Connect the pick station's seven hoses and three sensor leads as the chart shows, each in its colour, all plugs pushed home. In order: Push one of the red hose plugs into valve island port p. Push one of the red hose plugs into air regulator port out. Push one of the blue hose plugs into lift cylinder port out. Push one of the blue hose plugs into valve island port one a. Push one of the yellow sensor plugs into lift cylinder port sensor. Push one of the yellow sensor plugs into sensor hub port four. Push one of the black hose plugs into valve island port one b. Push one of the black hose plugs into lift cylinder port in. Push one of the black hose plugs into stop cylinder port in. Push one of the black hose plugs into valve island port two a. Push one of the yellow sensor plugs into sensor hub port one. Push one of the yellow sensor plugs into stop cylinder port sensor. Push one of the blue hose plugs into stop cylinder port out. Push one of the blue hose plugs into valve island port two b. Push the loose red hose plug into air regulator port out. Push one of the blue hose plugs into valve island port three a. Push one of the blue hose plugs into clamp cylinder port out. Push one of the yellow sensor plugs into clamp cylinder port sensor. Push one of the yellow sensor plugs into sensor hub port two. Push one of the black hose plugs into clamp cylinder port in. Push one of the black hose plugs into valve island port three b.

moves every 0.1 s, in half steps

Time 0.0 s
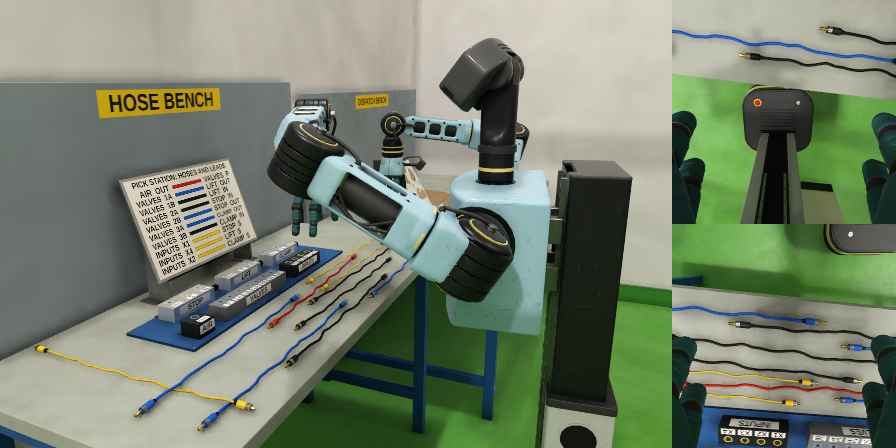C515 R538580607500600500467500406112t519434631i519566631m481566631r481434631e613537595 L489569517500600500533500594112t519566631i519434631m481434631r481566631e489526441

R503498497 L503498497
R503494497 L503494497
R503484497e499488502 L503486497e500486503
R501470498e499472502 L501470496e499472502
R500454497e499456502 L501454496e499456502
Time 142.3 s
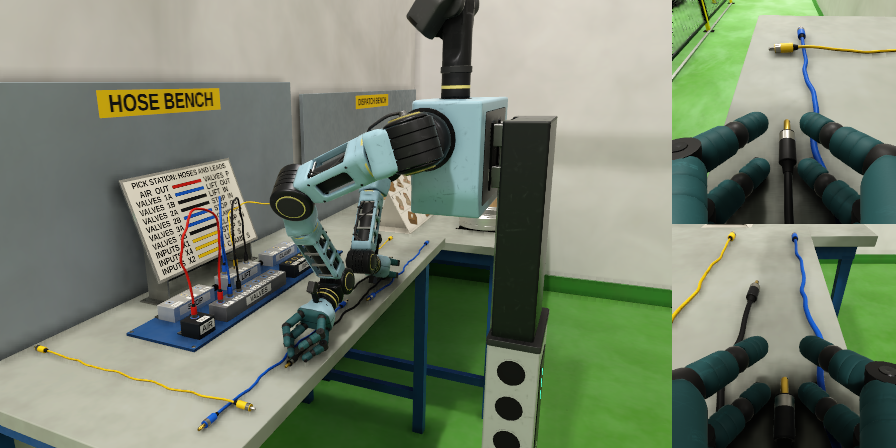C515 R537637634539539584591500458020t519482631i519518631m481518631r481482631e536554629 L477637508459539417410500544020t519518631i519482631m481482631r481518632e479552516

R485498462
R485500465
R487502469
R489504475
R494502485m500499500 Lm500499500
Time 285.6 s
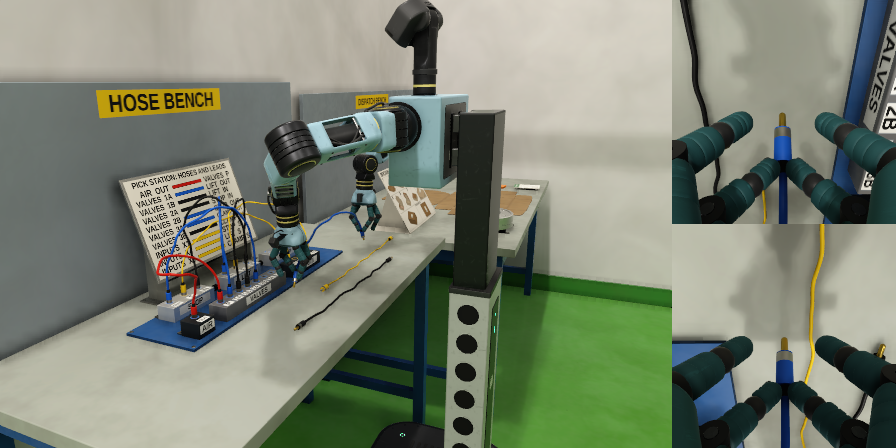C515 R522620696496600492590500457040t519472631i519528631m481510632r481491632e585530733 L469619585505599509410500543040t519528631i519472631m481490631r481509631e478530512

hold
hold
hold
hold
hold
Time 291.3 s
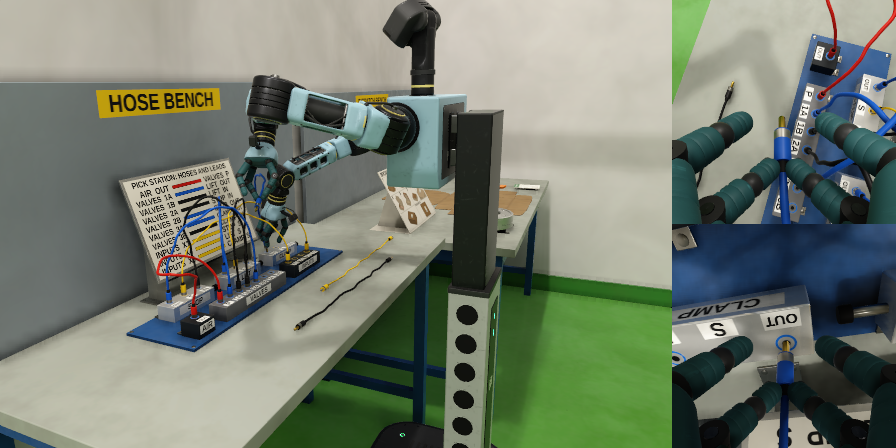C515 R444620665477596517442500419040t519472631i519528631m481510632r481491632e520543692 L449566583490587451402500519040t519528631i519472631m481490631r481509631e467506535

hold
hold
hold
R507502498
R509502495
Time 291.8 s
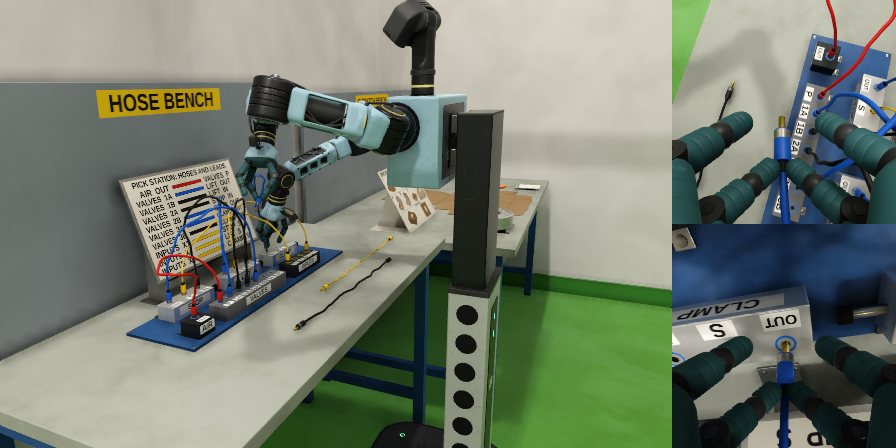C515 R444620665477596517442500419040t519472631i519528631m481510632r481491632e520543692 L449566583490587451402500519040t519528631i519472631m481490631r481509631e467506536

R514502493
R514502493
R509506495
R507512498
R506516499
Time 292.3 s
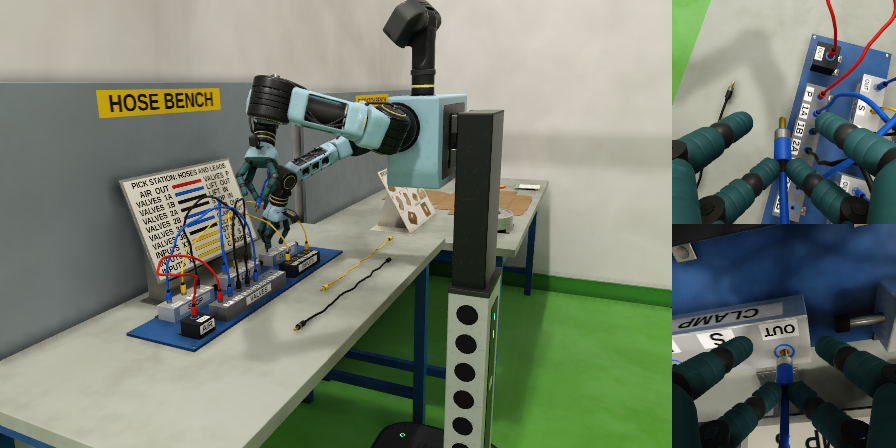C515 R445621664476596517442500419040t519472631i519528631m481510632r481491632e520543693 L449565583490587451402500519040t519528631i519472631m481490631r481509631e467506536

R504518501
R502518501
R503520503
R504522501
R503526503m500495498r500504498
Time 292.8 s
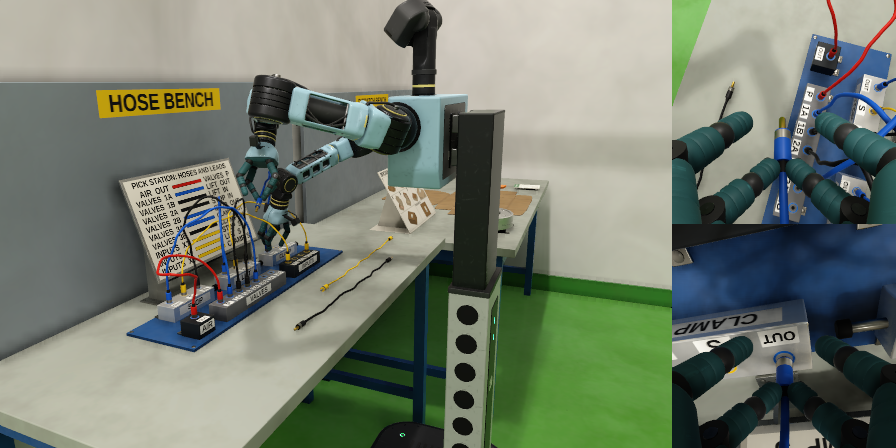C515 R445623664476595517442500419040t519472631i519528631m481510631r481491631e520544692 L449565583490587451402500519040t519528631i519472631m481490631r481509631e467506536

R503528503m500492497r500506497
R502528504m500489496r500508496
Rm500486495r500512495
Rm500486495r500515494
R505514504r500513496
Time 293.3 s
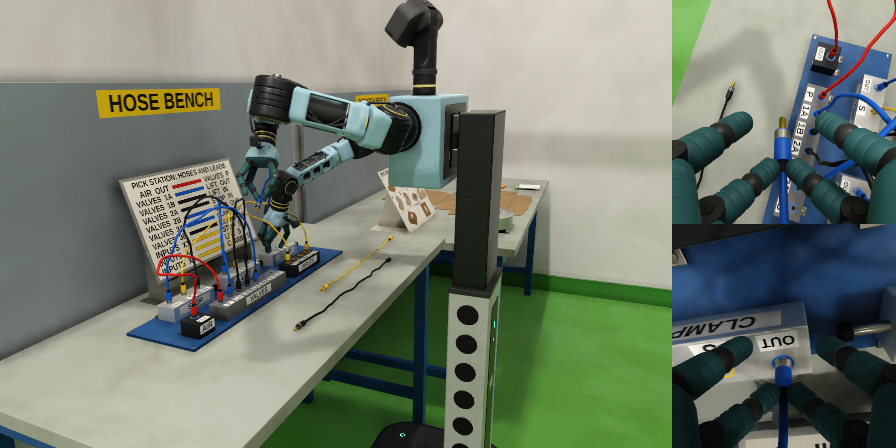C515 R445624663475595518442500419040t519472631i519528631m481509630r481490630e520545691 L449565583490587451402500519040t519528631i519472631m481490631r481509631e467506536

R505504504
R505498504
R506494502
R504494501m500496499r500505499
Rm500493497r500508497
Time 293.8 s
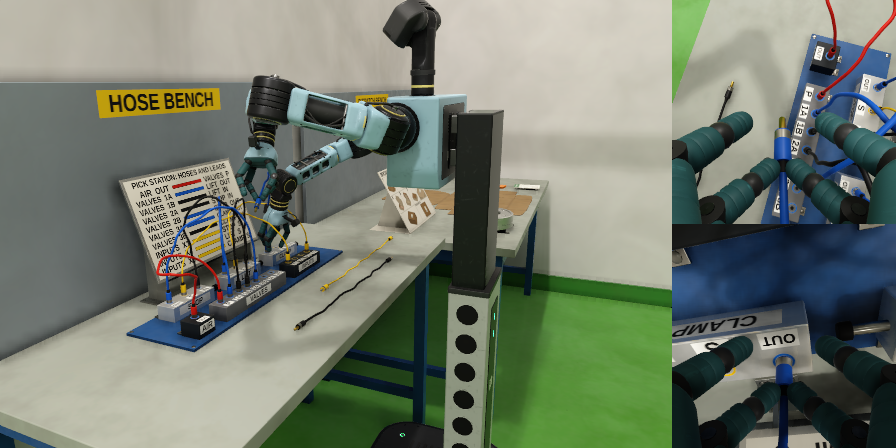C515 R445623664476596517442500418040t519472631i519528631m481510631r481490631e521545692 L448566583491587451402500519040t519528631i519472631m481490631r481509631e467506536

R504496501m500490496r500512496
Rm500487494r500515494
Rm500484492r500517492
Rm500483492r500517492
hold
hold
R503496500
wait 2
Rt500505500i500490500m500499500r500501500
hold
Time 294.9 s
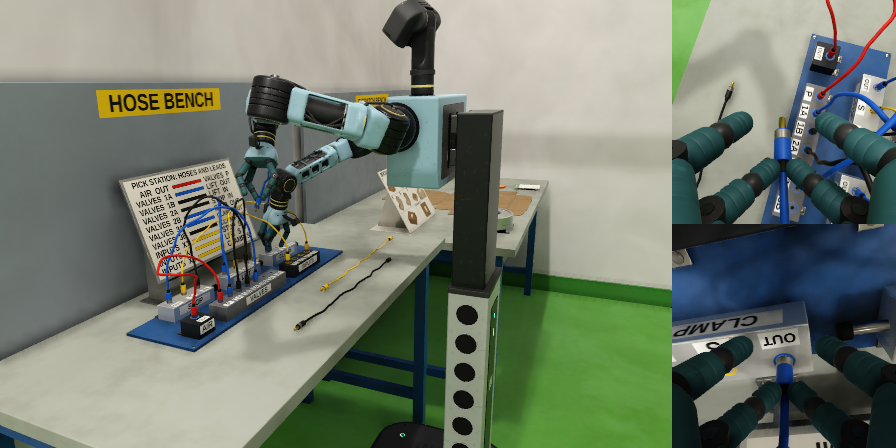C515 R445623664477596517442500419038t519473631i519527631m481510632r481490632e520545692 L449566583491587451402500519040t519528631i519472631m481490631r481509631e467506535

Rt500505500i500495500r500502499
Rt500505500i500495500m500498499
R506492499t500503500i500499500m500497499r500504499 L504500501503496500500
R507482495500498500500t500504500i500497500m500508499r500491499 L503500503506488499500e503488500
R510468490498496499500m500510498r500490498 L505502504513476497500
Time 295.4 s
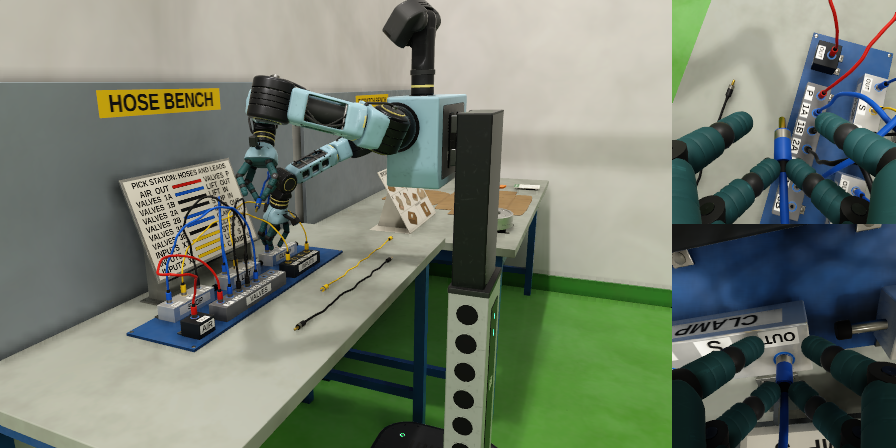C515 R446622663477596516442500418023t519480631i519519631m481511632r481489632e521544692 L449566583492587452401500517040t519528631i519472631m481490631r481509631e467506535

R516456484498494499500i500499500m500509499r500489498 L505504507520466498500e507492488
R525448482497490497500m500503500r500496499e501470521 L508508509527456499500
R535444477497488495500r500500501 L510512513530448501500
R546442476495484491500r500502501 L512518517533442504500
R553446476495482488500 L513526521533440507500
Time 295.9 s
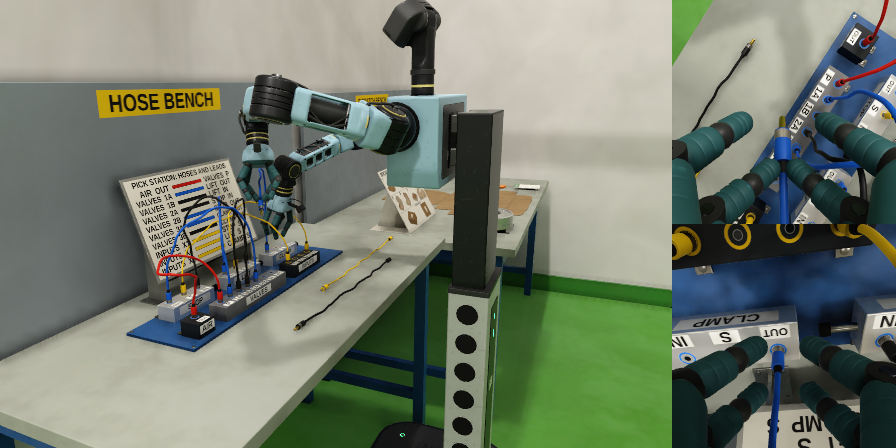C515 R451611659478597513448499414020t519482631i519518631m481519631r481481631e521538697 L450568586505595469401500484040t519528631i519472631m481490631r481509631e469506530

R562452478495478488500r500501500 L514530524532440508500
R569456482494476485500 L515534526530440511500
R580462485492472481500 L516540528530440514500
R587468491492466475500 L517544532527438517500
R595474498493460471500 L516550534526438519500
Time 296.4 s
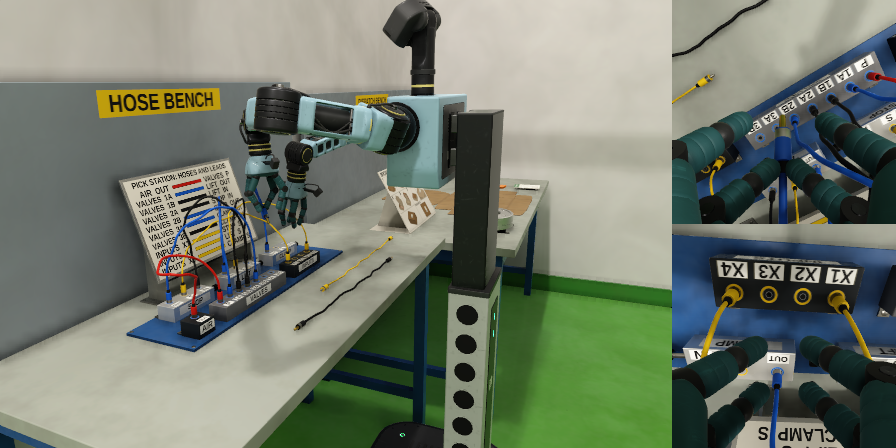C515 R466602654487599505466500406020t519482631i519518631m481518631r481482631e526534705 L453576592505600493419500442040t519528631i519472631m481490631r481509631e472512523

R601482506492456465500e525486533 L515554535523440522500
R604488515495452459500e524488530 L514556537522442523500
R603496523497448456500 L512556536519446524500
R601502529500446456500 L510556532516452521500
R594508533501446454500 L507554529512458520500
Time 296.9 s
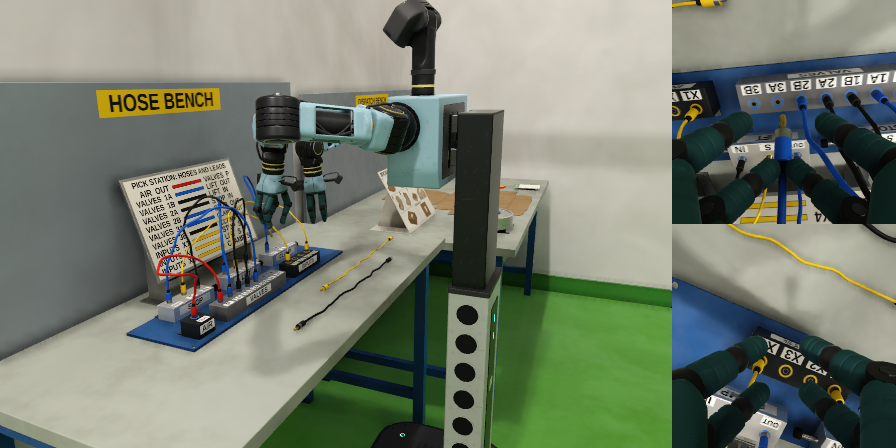C515 R487600657513599502501502400020t519482631i519518631m481518631r481482631e531532712 L454589600488599507450500413040t519528631i519472631m481490631r481509631e471516522

R589512540505448453500 L504552527509464518500
R581516543510448454500 L504550524506468518500
R576520547514448455500 L502548520504472517500
R572524548517448454500 L502544517504476514500
R566526552521448455500e479500478 L499544514503478513500e482514537
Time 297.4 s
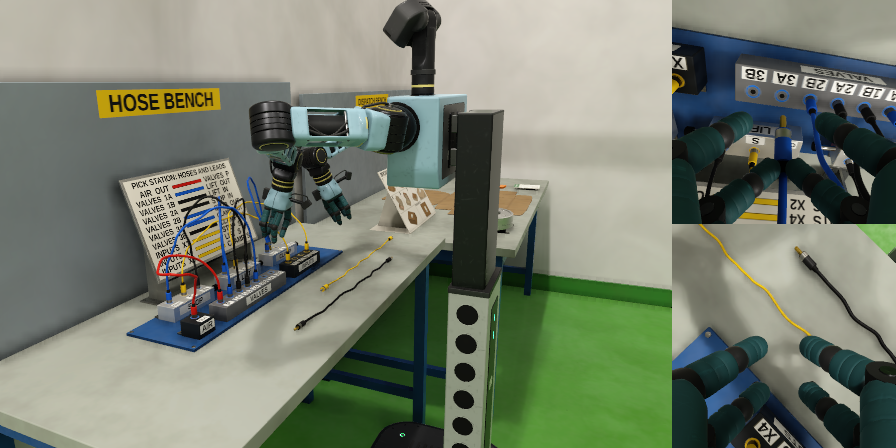C515 R505603667541589519539501408020t519482631i519518631m481518631r481482631e532534712 L454600605475596507473500404040t519528631i519472631m481490631r481509631e467520529

R564530555523448457500e470486470 L498542512502480510500e482514537
R558532558527450460500e465476464 L497542510502484510500
R554534563530450460500e465488458 L498542509501486508500
R549534566535450464500e471506460 L498540506502488507500
R547538569536452465500e476524463 L496538505501490506500
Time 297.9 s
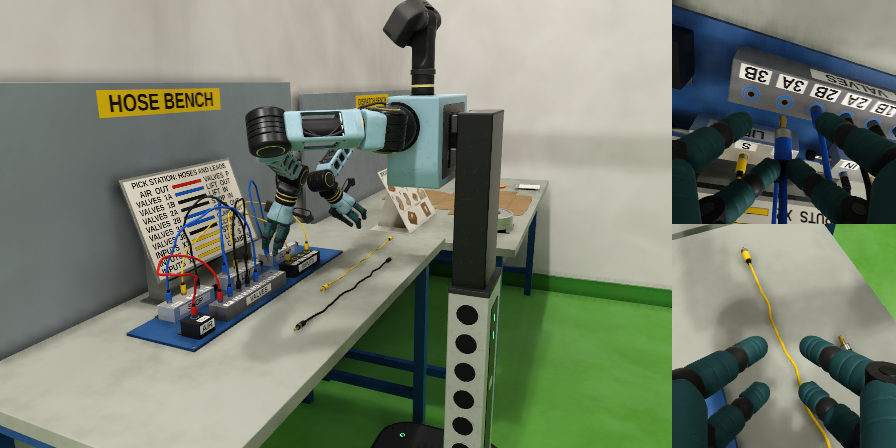C515 R517610680552568552571501429020t519482631i519518631m481518631r481482631e525532705 L453609607468595504486500401040t519528631i519472631m481490631r481509631e464523536

R542538568538454469500e481534464 L496536502502492504500
R536538566536458475500e484534466 L497532500500494503500
R528532557531466481500e487532469 L498528499
R523526545524474486500 L498520499
R514516530516482490500 L498512499
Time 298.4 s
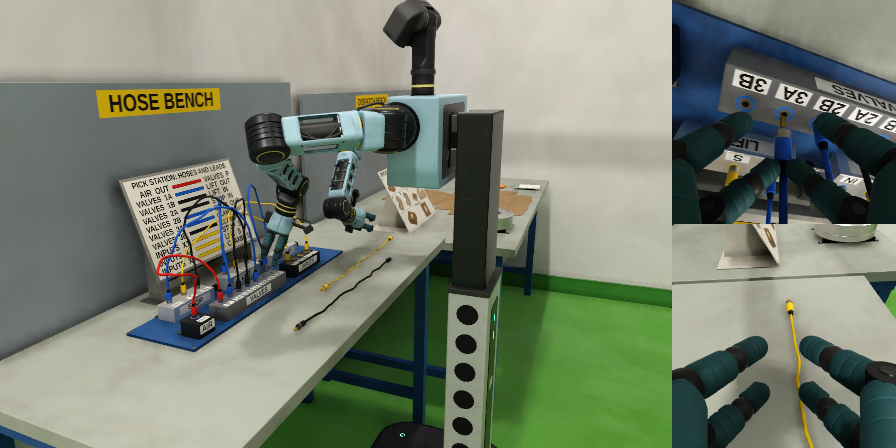C515 R524616694543543579588500452020t519482631i519518631m481518631r481482631e522538699 L452616607466594503490500401040t519528631i519472631m481490631r481509631e464527539

hold
hold
hold
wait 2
L503500500500498500500
R502502501
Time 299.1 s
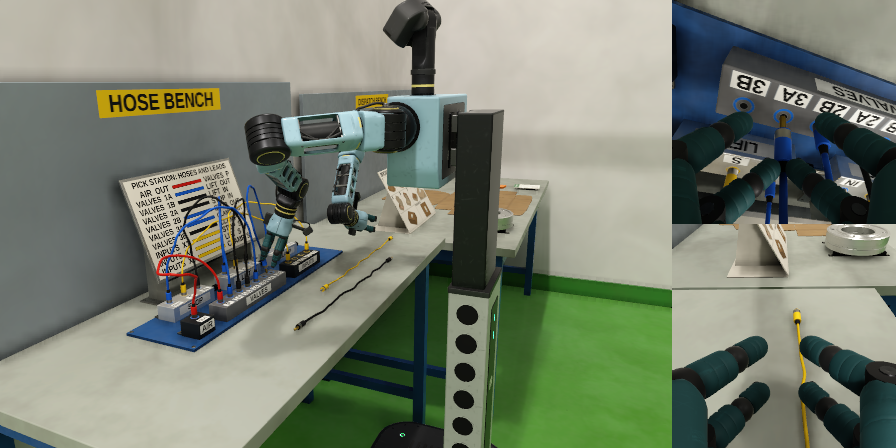C515 R525617696541539583590500456020t519482631i519518631m481518631r481482631e522539698 L451617607466594503490500401040t519528631i519472631m481490631r481509631e464527539

hold
L502498501
hold
hold
L500504500
L496510499
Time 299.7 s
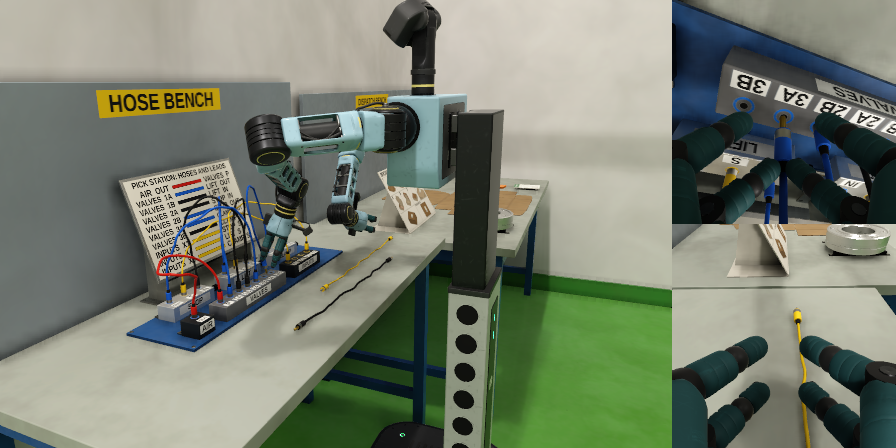C515 R525618696541539583590500456020t519482631i519518631m481518631r481482631e522540698 L451618607466594503491500400040t519528631i519472631m481490631r481509631e463527539

L493512499
L494508501
L496506502
L496504502
L496504502
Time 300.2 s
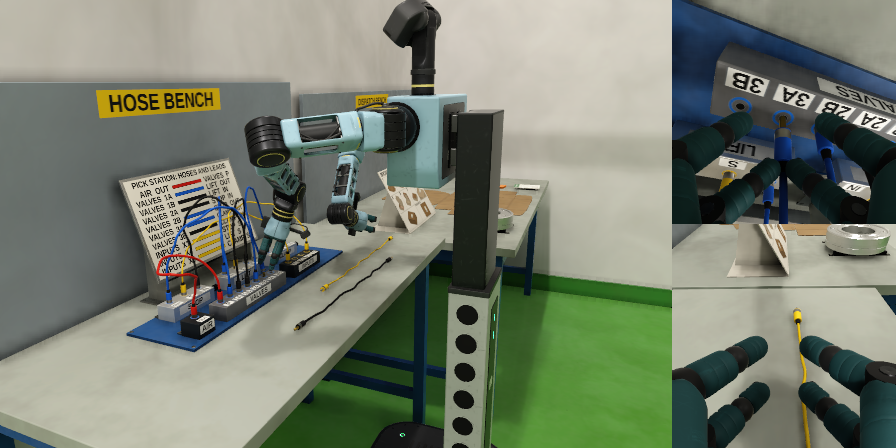C515 R525618696541539583590500456020t519482631i519518631m481518631r481482631e522540698 L449620607466594503491500400040t519528631i519472631m481490631r481509631e463528540

L497504500
L500504500
L503504500
hold
hold
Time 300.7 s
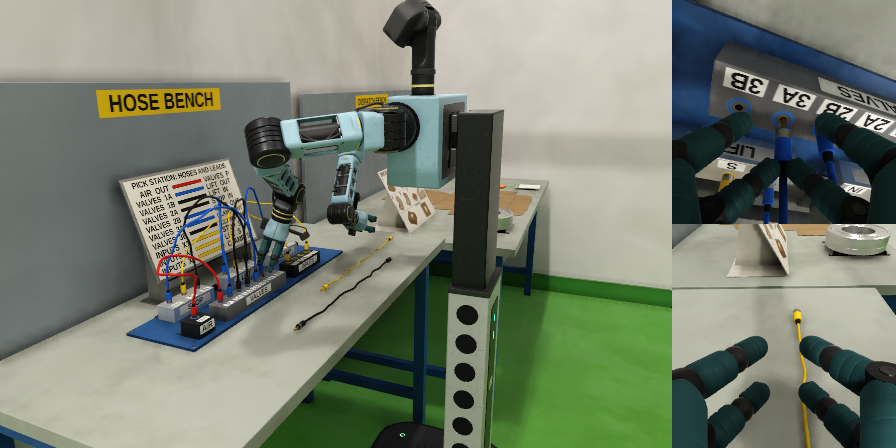C515 R525618696541539583590500456020t519482631i519518631m481518631r481482631e522540698 L449621607466594503491500400040t519528631i519472631m481490631r481509631e463529540

L503500500
hold
hold
L507502501
L510504500
L513508500
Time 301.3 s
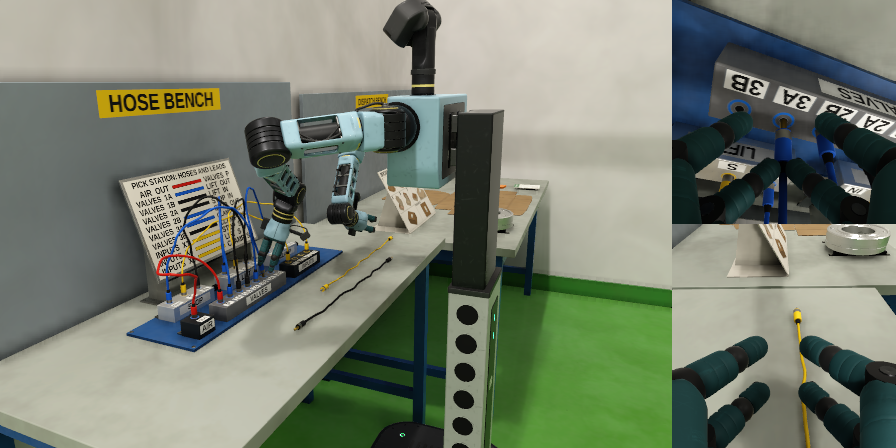C515 R525618696541539583590500456020t519482631i519518631m481518631r481482631e522540698 L450621607466594503491500400040t519528631i519472631m481490631r481509631e463529540

L513510500m500505499r500497499
L511514499m500508498r500494498
L508516499m500511498r500492498
L504520498m500512497r500488496
L501518498m500513496r500486495
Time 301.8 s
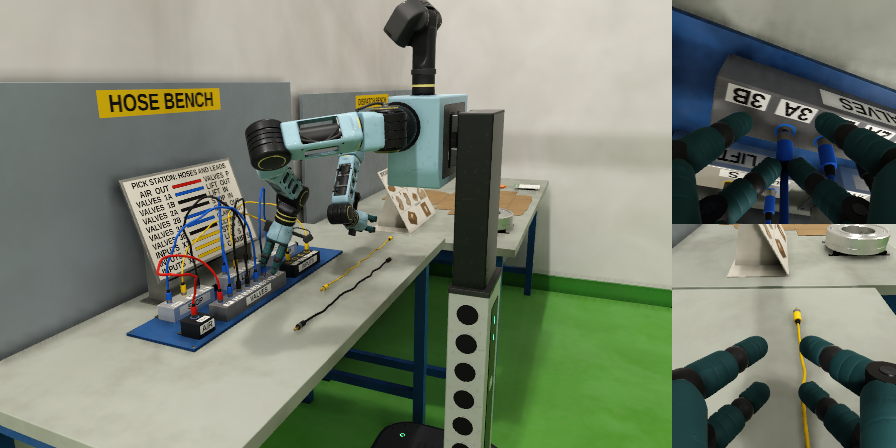C515 R525618696541539583590500456020t519482631i519518631m481518631r481482631e522540698 L451622607465594503491500400040t519528631i519472631m481491632r481510631e463530541

L501522498m500515494r500484494
L501526498
R498500499 L500528497
L500526497
L500526497m500504497r500493497
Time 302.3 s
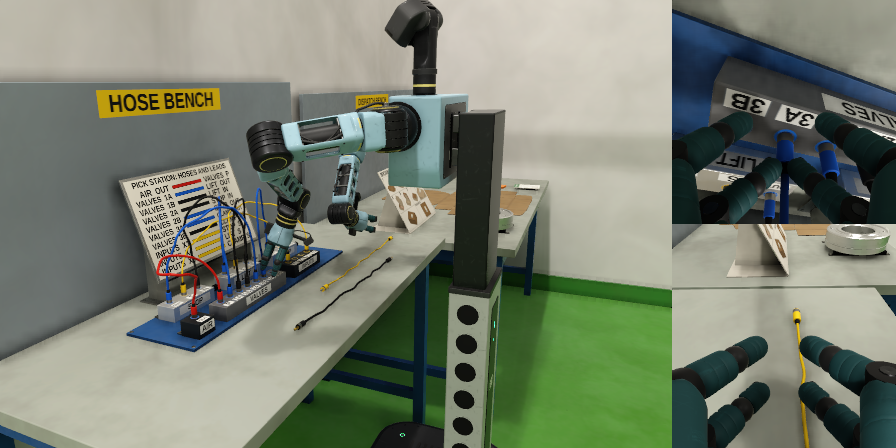C515 R525618696541539583590500456020t519482631i519518631m481518631r481482631e522540697 L451624607464593503491500400040t519528631i519472631m481491631r481510631e463532542

Lm500506496r500490496
L500516497m500508495r500487494
L501504498m500511495r500486495
L501498498m500514495r500487496
L503494500m500512497r500489497
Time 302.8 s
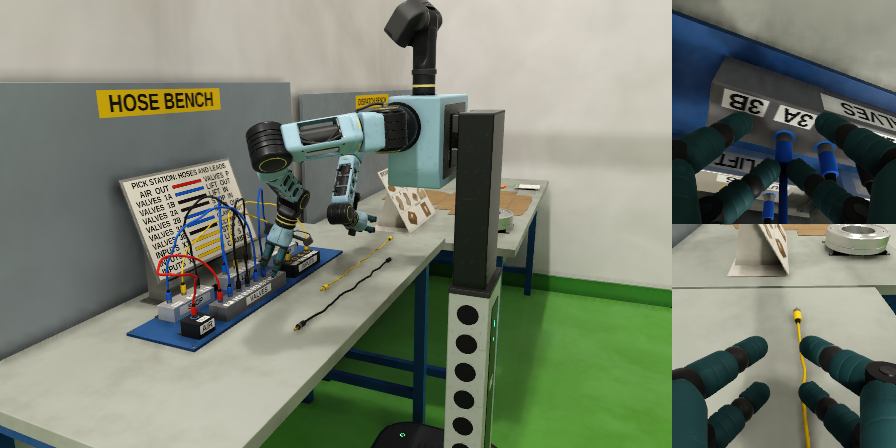C515 R524618696541539583590500456020t519482631i519518631m481518631r481482631e522540697 L451624607465594503491500400040t519528631i519472631m481490630r481509630e463532541

L503494500
hold
Lm500506498r500494498
Lm500509496r500490496
Lm500511495r500487494
Lm500514493r500484492
Lm500516492r500483492
Lm500517491
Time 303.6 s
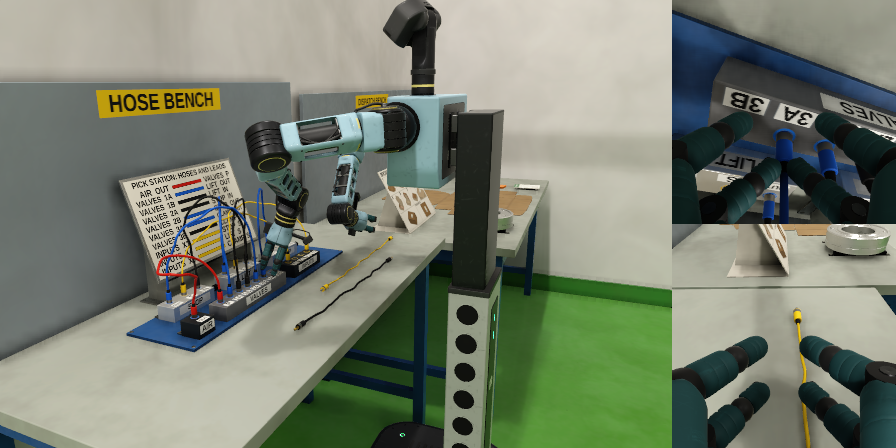C515 R525618696541539583590500456020t519482631i519518631m481518631r481482631e522540698 L451624607466594503491500400040t519528631i519472631m481491631r481510631e463531541

L501498498
hold
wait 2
Lt500490500i500510500m500501500r500499500
Lt500493498i500511497m500511495r500489495
Lt500483495i500526491m500526486r500474486
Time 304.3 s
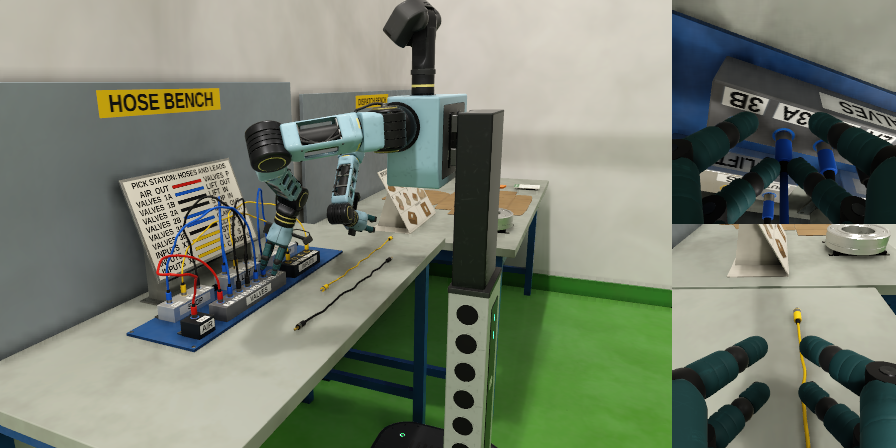C515 R525618696541539583590500456020t519482631i519518631m481518631r481482631e522540698 L451624607466594503491500400028t519522631i519478631m481490632r481510632e463531541

Lt500496500i500504500m500493499r500507499
L506490499500502500500m500489499r500511499
L517472498m500488499r500512499e499480494
R503500500 L535450492499510494500m500492500r500508500
R503502500 L553430486499520486500m500499500r500502500
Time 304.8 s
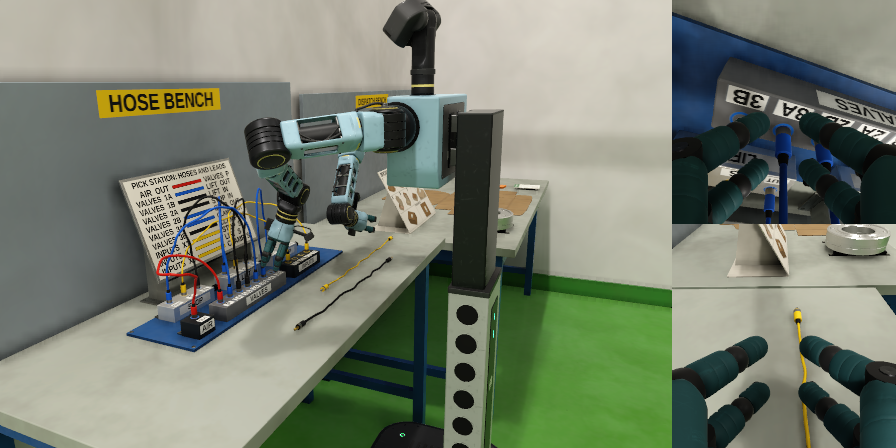C515 R524618696541539583590500456020t519482631i519518631m481518631r481482631e522540698 L453620606467594504489500401019t519518631i519482630m481480630r481520631e464528539

R503504500 L561426480495534475500r500499501
R503504500 L560434474493544468500
R503504500 L553452471488552464500r500498500
R502506501 L544468469484556463500r500499500
R502506501 L535480470481556464500
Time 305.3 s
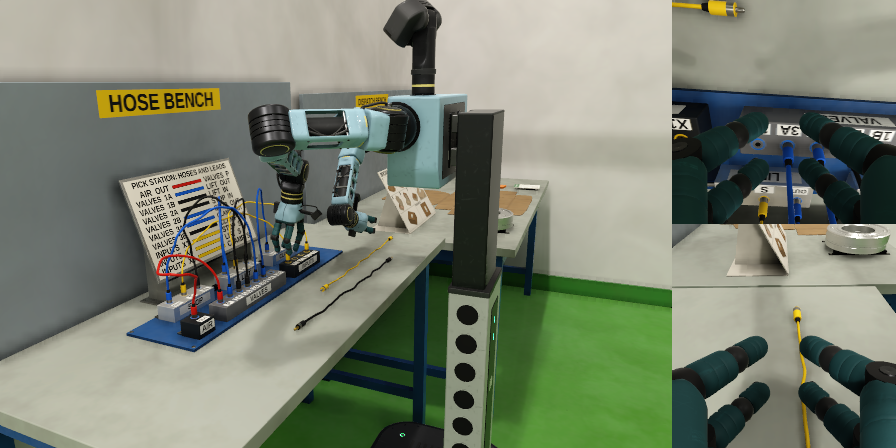C515 R525619696541539583590500456020t519482631i519518631m481518631r481482631e522540697 L465607601489599505458500409019t519518631i519482631m481482630r481518631e467521529

R502506501 L527488470478556464500
R504506501 L521494471475556467500
R504506501 L517500470474558468500
R503506500502502501500 L514504470472556472500e482492547
R502504501 L513508472468556473500e479496558
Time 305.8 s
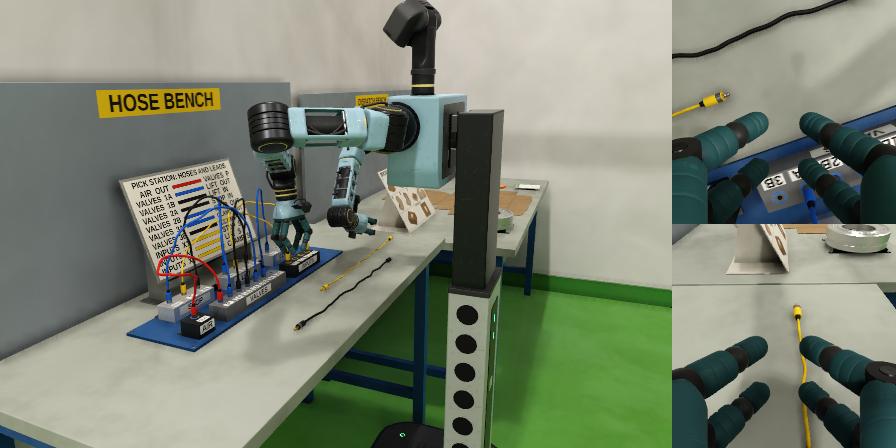C515 R525620696541539583590500456020t519482631i519518631m481518631r481482631e522541697 L470606594512598487424500434019t519518631i519482631m481482630r481518631e466520532

R502504501 L509512474465556479500e478500565
R503504503499500502500 L508516475464556481500e479508573
R503504500 L505518475461554484500
R503504500 L505520475460554485500
R503506500 L503522477459554490500
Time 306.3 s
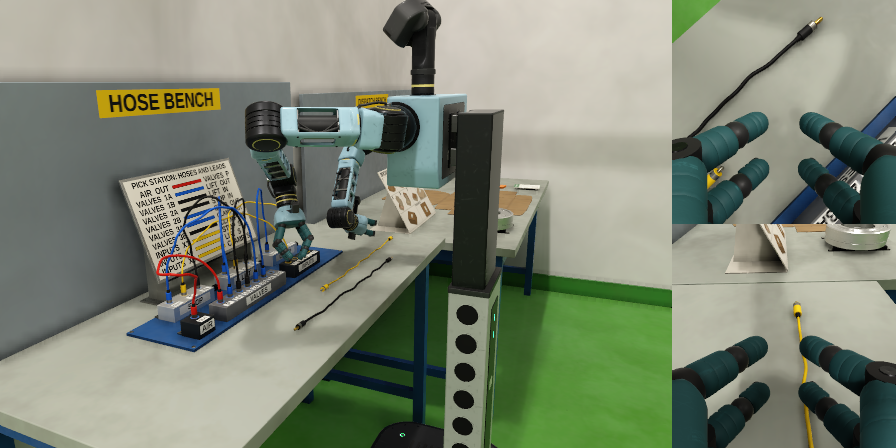C515 R525621696541539582589500455020t519482631i519518631m481518631r481482631e522542697 L471610587514588455404500471020t519518631i519482631m481482630r481518631e462521547

L504524480459554493500
R503504500 L502526481458554497500
R503504500 L504528480456554500500
R502504501 L502532481455552504500
R502504501 L502534481455552507500e517542599
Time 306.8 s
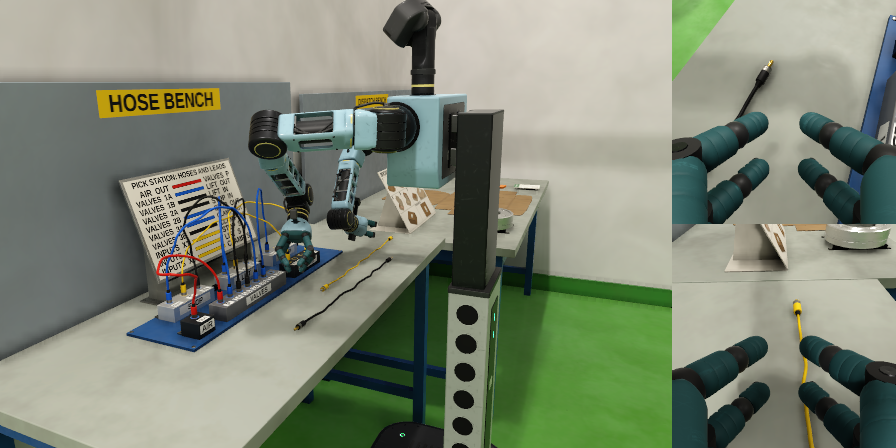C515 R525622696541539582589500455020t519482631i519518631m481518631r481482631e522543696 L470615582492569428401500511020t519518631i519482631m481482630r481518631e461527566

L503536484457548511500
R503502500 L503534487459544513500
R503502500 L503530490466536513500
L504524493473528511500
L504516495482518509500
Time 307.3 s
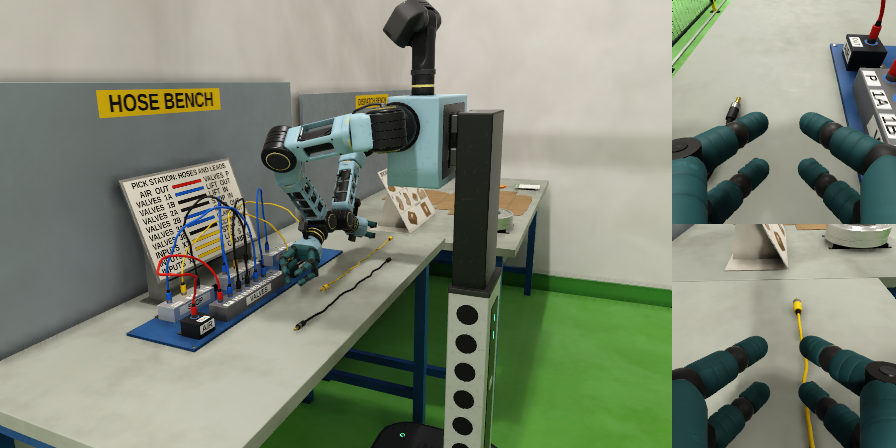C515 R525623696541539582589500455020t519482631i519518631m481518631r481482631e522543696 L470622579464544418408500540020t519518631i519482631m481482630r481518631e467538583

L503508497491508505500
hold
hold
L501500498500500500500
hold
B500497500
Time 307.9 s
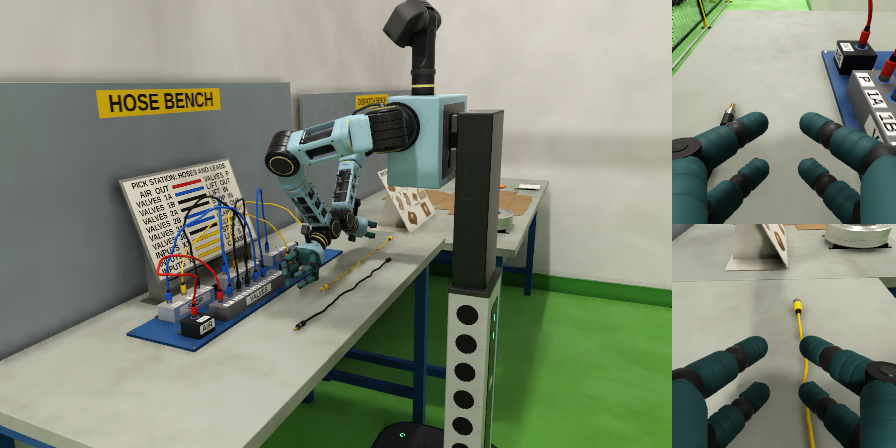C515 R525623696541539582589500455020t519482631i519518631m481518631r481482631e522543696 L470623579460539417410500543020t519518631i519482631m481482630r481518631e469540585

B498487500
B496472499
B494458499
B493449498
B492444498
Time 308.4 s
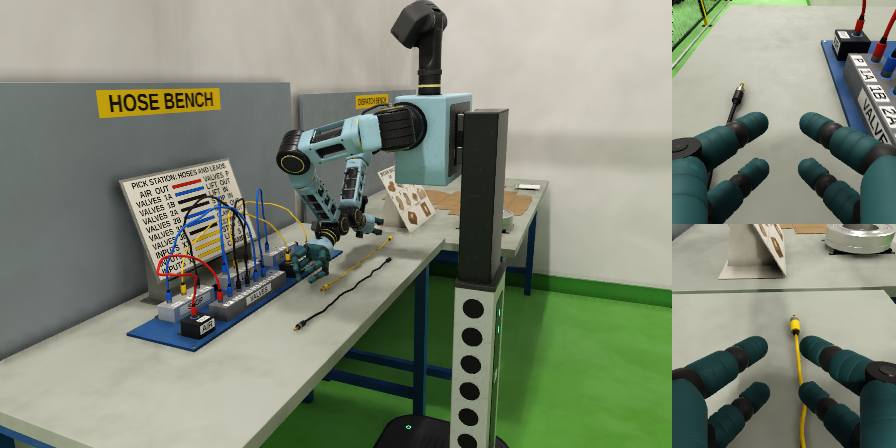C515 R534623709541539582589500455020t519482631i519518631m481518631r481482631e531543710 L478623592460539417410500544020t519518631i519482631m481482630r481518631e477540598

B492444498
B493449499
B494459499
B496472499
B498487499
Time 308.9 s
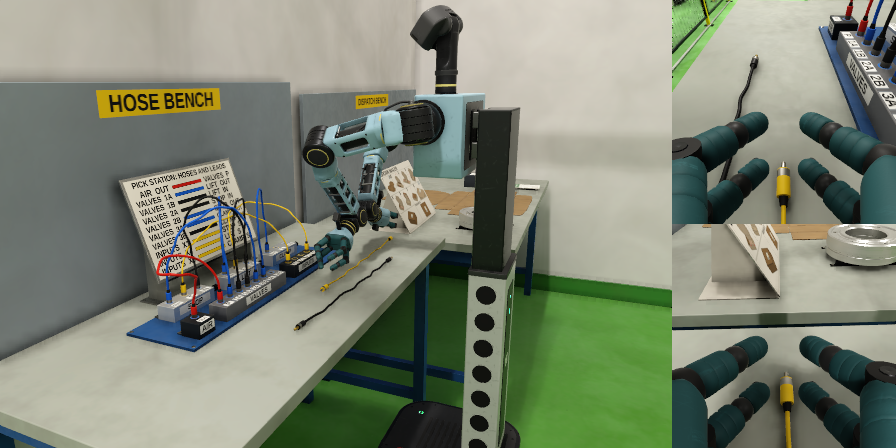C515 R548623730542540582589500455020t519482631i519518631m481518631r481482631e545543729 L492623613459539417410500544020t519518631i519482631m481482630r481518631e490540618

hold
hold
hold
hold
hold
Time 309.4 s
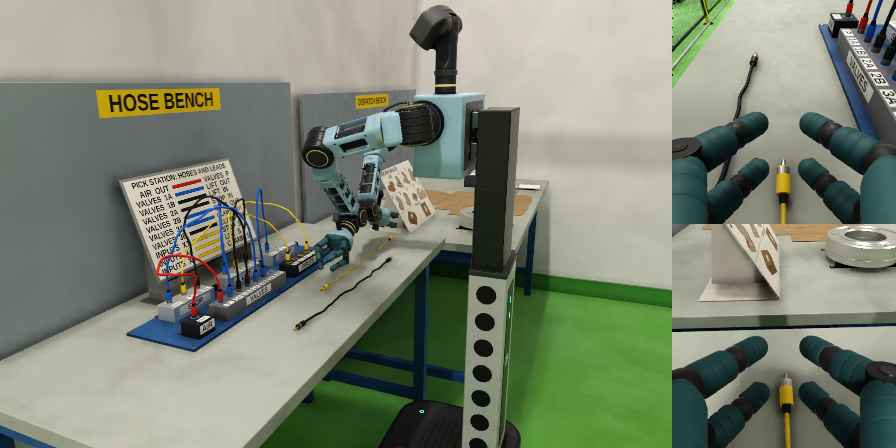C515 R547623729542539582589500454020t519482631i519518631m481518631r481482631e545543730 L491623613459539418410500544020t519518631i519482631m481482630r481518631e490540619

hold
hold
hold
R503512500500498500500 L500512497
R506526505500496500500 L500526497500498500500
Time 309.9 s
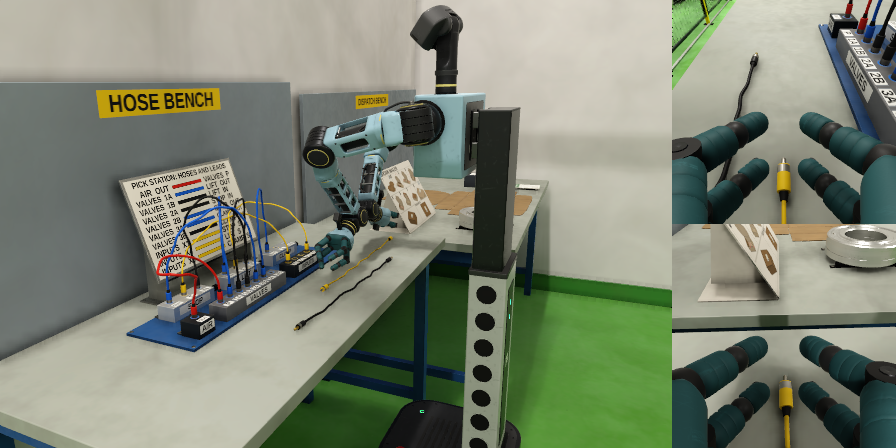C515 R548623730542539582589500455020t519482631i519518631m481518631r481482631e545544730 L492623613459539418410500544020t519518631i519482631m481482630r481518631e491541619

R509542508500494500500 L501544498500496500500
R509550508 L500552500
R506550505500496500500 L500554500
R506548502 L501548498
R503538500 L501538498e514536493
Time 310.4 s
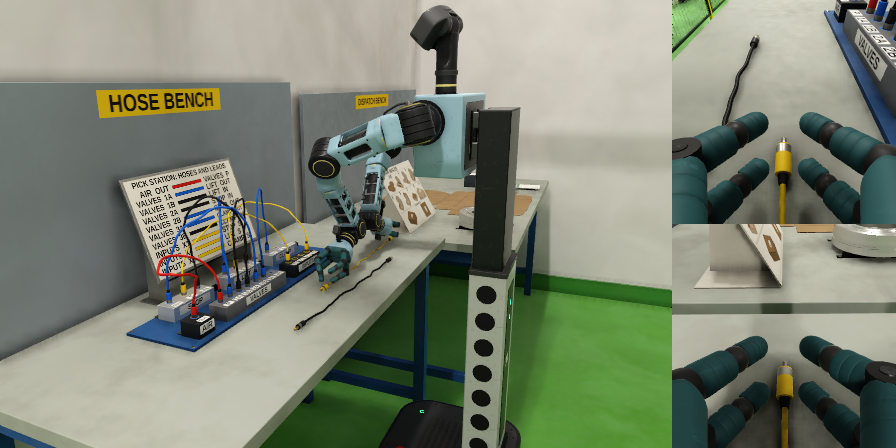C515 R549633732540539583590500457020t519482631i519518631m481518631r481482631e546551727 L491634613461539416409500542020t519518631i519482631m481482630r481518631e494549620

R501528498 L501526498e507530488
R501514498 L501514498
hold
hold
Lm500500501
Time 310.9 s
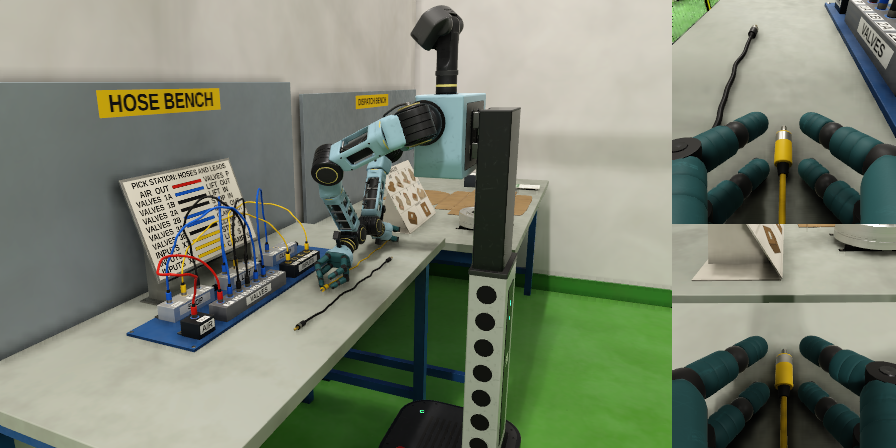C515 R549637731539539583591500458020t519482631i519518631m481518631r481482631e547553725 L491637613461539417409500543020t519518631i519482631m481482631r481518631e495553619

hold
Rt500505500i500495500m500495500r500506500 Lt500496500i500504500m500504501r500495500
hold
Rt500505500i500495500m500494500 Lt500496500m500505500
Rm500496500 Lt500496500i500504500m500506499r500494499
Rt500508497i500489496m500487495r500512495 Li500504500m500506499r500496500
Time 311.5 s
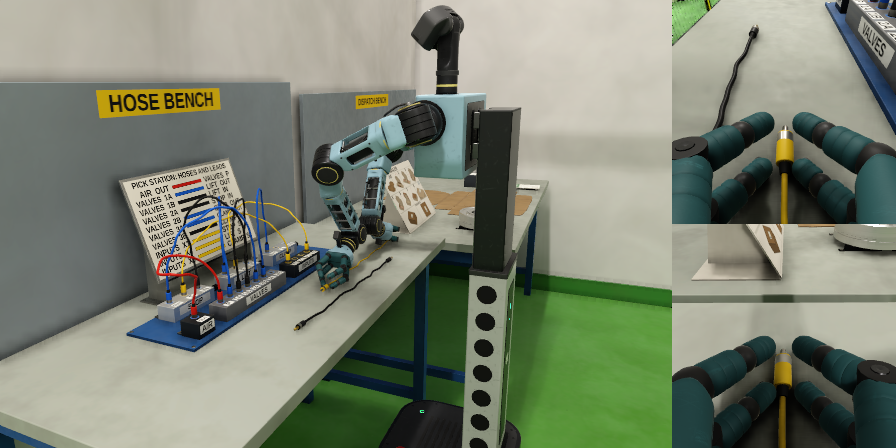C515 R549637731539539583591500458009t519487631i519513631m481515632r481487631e547553725 L492637613461539417409500543010t519512631i519486631m481484632r481513631e495553619

Rt500516493i500477489m500475488r500524488 Lt500497499i500504499m500507498r500495498
Rt500520490i500471483m500468482r500529483 Lt500489496i500516493m500520492r500483493
Rt500513493i500480488m500474485r500524486 Lt500482491i500526486m500530484r500473485
Rt500510495i500484491m500478488r500520489 Li500524486m500528484r500474485
Rt500495503i500506503m500501501r500497502 Lt500489494i500518490m500525487r500478488
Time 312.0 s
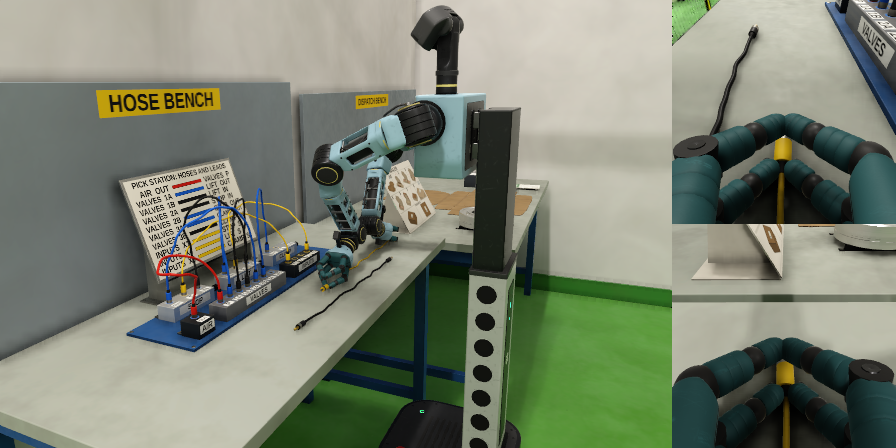C515 R549637731539539583591500458000t519494629i519505628m481510630r481492629e547553725 L491637613461539417410500543000t519506628i519495628m481490630r481508629e495553619

Rr500496502 Lt500505503i500494503m500500501r500503502
Rt500496502 Lr500504502
Rm500500501r500498501 Lm500500501r500504502
L501500498500498500500
hold
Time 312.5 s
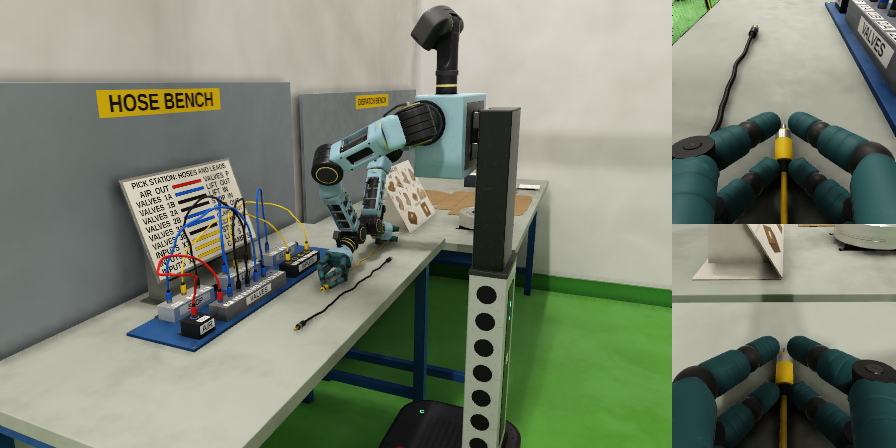C515 R549637731539539583591500458004t519490631i519510631m481511631r481489631e547553725 L491637613461539417409500542004t519510631i519490631m481489631r481511631e495553619

Rr500499501
hold
hold
hold
Rm500499500 Lt500518500i500489501m500508498r500492498
Li500489500m500511496r500487496
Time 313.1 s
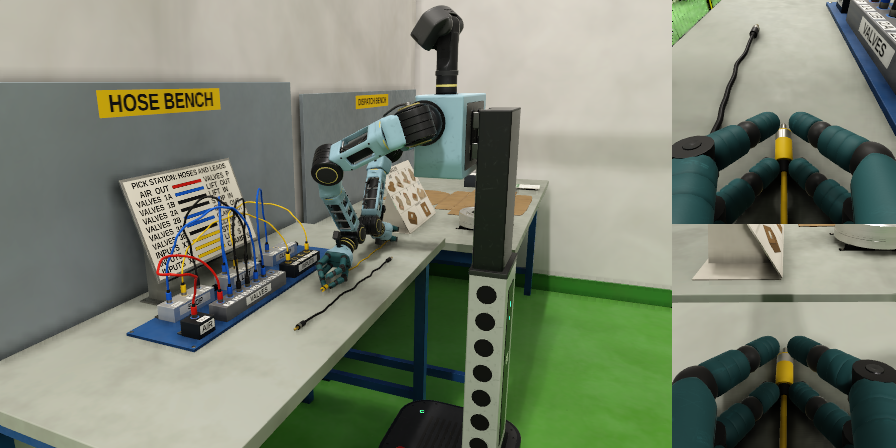C515 R549637731539539583591500458004t519490631i519510631m481511631r481489632e547553725 L491637613462539416409500542009t519513632i519488631m481489631r481511631e495553619

Li500489500m500515494r500486495
Rr500500501 Li500489500m500517493r500485494
Rr500501500 Lm500517492r500484493
Li500494500m500517492r500483492
hold
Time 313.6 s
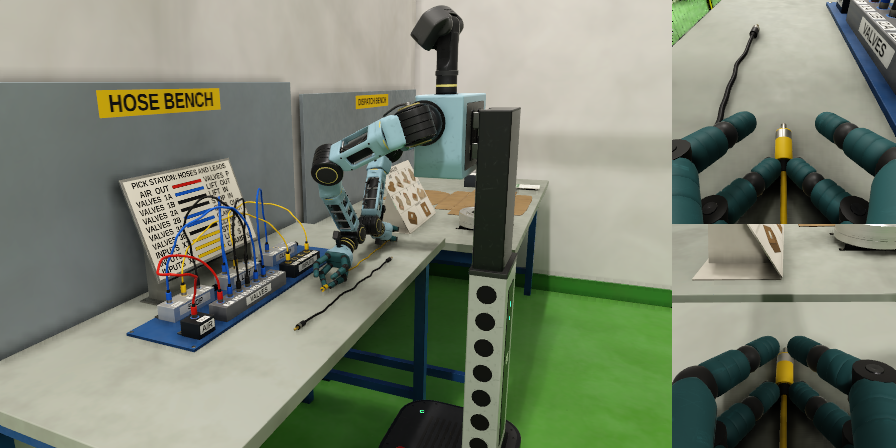C515 R549637731539539583591500458004t519490631i519510631m481511632r481489632e547553725 L491637613462539416409500542039t519528631i519473631m481491632r481509631e495553619

hold
hold
Rt500482500i500510500m500492497r500508497
Rm500488495r500512495
Ri500511500m500485494r500516493
Ri500512500m500484493r500517492
